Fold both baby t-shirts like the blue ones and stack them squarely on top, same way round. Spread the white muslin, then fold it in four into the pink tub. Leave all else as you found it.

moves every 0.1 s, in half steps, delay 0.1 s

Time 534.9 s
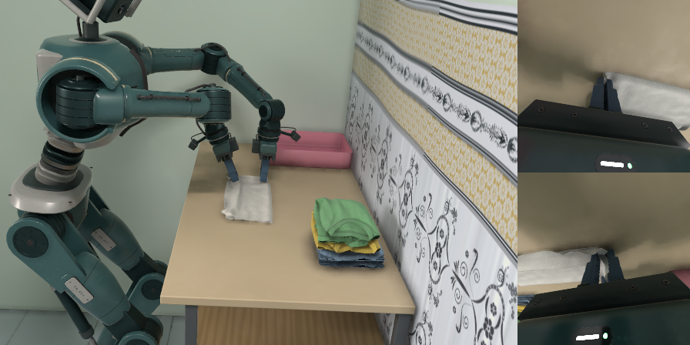C521 R490662639540592496496506600016e475586572 L510661639494600498504499400003e466580692

R501506497498500501495
R501506497498500501492
R501506497
R501506497
R500506496
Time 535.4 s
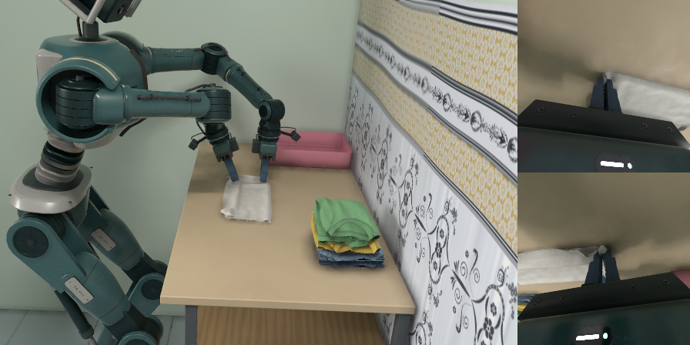C521 R490662639540592495496507600007e475586572 L510661639494600498504499400003e466580692

R500506496
hold
R501506497
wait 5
R501498495504500500500 L501494497
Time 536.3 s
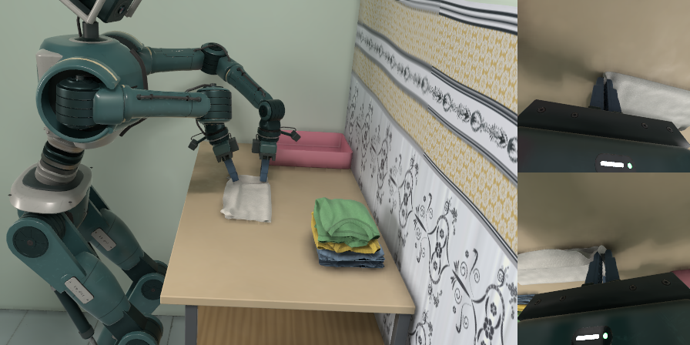C521 R490662638540592495496507600007e476586571 L510661639494600498504499400003e466580692

R500490493506500499500 L501488495502500499500
R501482490508500498495 L502482492
R498476492508500498500 L501480490503500501500
R498472489508500498500 L501480490503500501500
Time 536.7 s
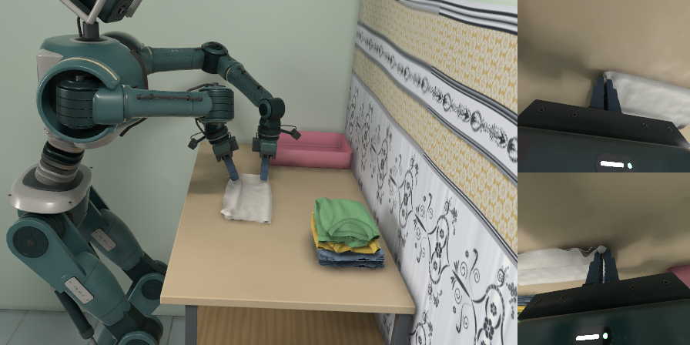C521 R490660637540591499496503600004e477585568 L511659638495600499504499400003e466579691

R498470489508500498500 L501478490504500500500
R500472488508500498500 L501478490
R501474490508500498500 L501478490503500501500
R499478491508500498500 L502482492503500501500
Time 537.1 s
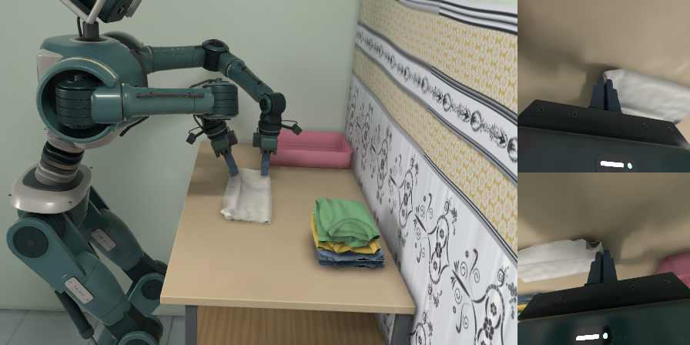C521 R490654635542591504496497600002e480581563 L511654636495600501504502400003e467577690

R499482494506500499500 L502486492503500501500
R500488496
R499496498502500499500
L500500500
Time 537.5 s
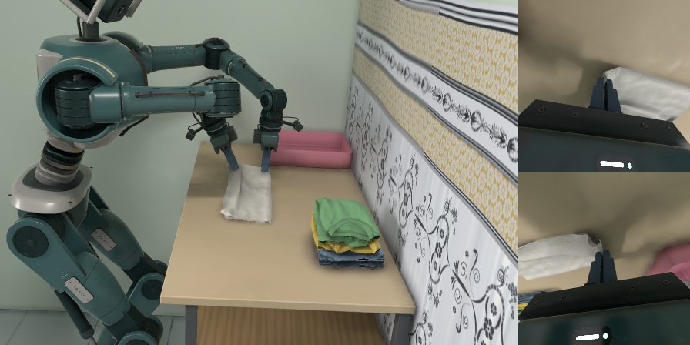C521 R490650634543590508496493600002e481579559 L511652634494600503504503400003e468575688

hold
R500500500
R500494496 L501494497502500499500
R500482484503500501500 L501482486504500500500
